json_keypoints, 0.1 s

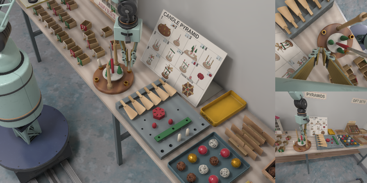R 369 -529 69, 0 0 -100, -42 91 0, 12. Base. Camera -647 -1267 1281, 54 37 -75, 56 -83 -1
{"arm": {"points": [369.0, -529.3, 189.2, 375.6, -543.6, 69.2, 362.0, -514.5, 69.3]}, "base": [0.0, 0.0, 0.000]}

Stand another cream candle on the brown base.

{"arm": {"points": [369.0, -529.1, 177.2, 373.0, -538.1, 57.2, 364.5, -520.0, 57.2]}, "base": [0.1, 0.0, 0.000]}
